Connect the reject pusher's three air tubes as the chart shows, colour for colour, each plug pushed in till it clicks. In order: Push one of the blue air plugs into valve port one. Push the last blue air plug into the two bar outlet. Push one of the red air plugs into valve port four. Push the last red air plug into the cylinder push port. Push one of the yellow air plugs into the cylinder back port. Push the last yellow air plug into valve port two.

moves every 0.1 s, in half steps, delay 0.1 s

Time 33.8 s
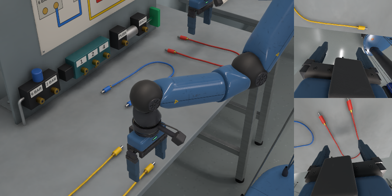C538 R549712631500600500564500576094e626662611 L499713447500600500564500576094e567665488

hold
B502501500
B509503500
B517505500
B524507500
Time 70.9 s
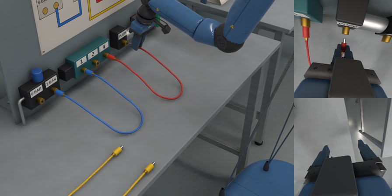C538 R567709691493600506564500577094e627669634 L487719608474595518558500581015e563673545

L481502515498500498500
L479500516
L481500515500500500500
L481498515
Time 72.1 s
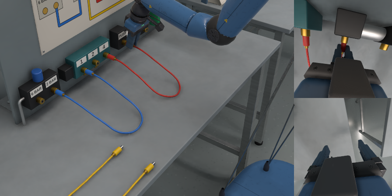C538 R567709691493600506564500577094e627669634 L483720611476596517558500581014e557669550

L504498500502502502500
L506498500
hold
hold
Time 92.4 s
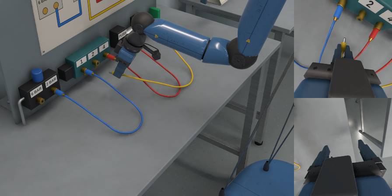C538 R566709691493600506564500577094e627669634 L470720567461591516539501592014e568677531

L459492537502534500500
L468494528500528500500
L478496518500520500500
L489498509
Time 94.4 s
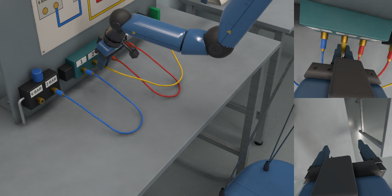C538 R567709691493600506564500577094e627669634 L458719577464590525558500581014e553671536

L506500498
hold
hold
hold
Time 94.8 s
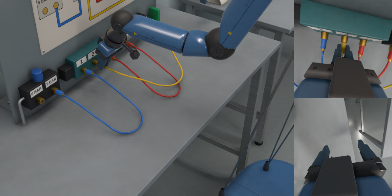C538 R566709691493600506564500576094e627669634 L458719577463589526558500581014e555672535

L506500500500502500527
hold
hold
L508500499500500498500
hold
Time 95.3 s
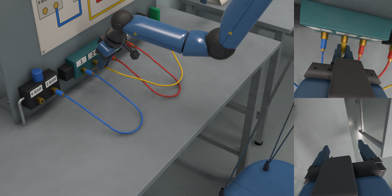C538 R566709691493600506564500577094e627669634 L458720577463589526558501581017e555672535

hold
L500498500
hold
L504486496
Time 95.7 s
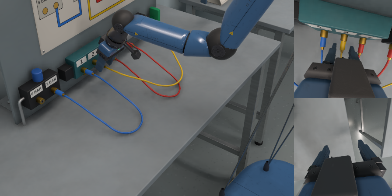C538 R567709691493600506564500577094e627669634 L459719577464589526558500581041e555672535

L515464487
L534446475500500500503
L557442458
L570444447
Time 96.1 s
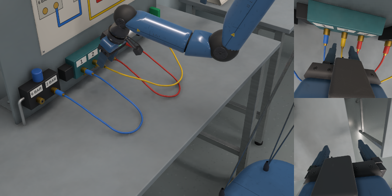C538 R566709691493600506564500577094e627669634 L464711573464589526559500581041e561675532

L575446446
L564454453500500500500
L545466465
L526480480
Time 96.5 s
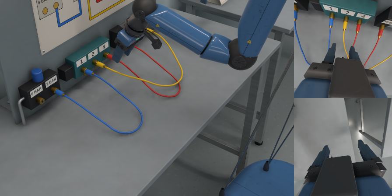C538 R567709691493600506564500577094e627669634 L479700562463589526558500581044e572678527

L511494493
hold
L500500500
hold
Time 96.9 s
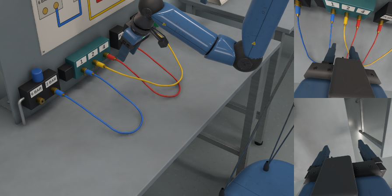C538 R566709691493600506564500577094e627669634 L481698561463589526558500581044e573678527

hold
hold
hold
hold
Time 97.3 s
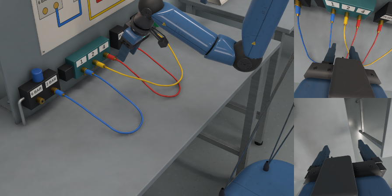C538 R567709691493600506564500577094e627669634 L481698561463589526558500581044e573678527

hold
hold
hold
hold
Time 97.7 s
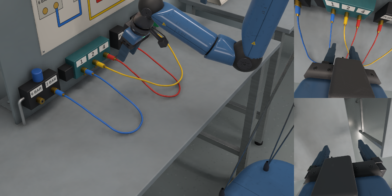C538 R566709691493600506564500577094e627669634 L481698561463589526558500581044e573678527

done
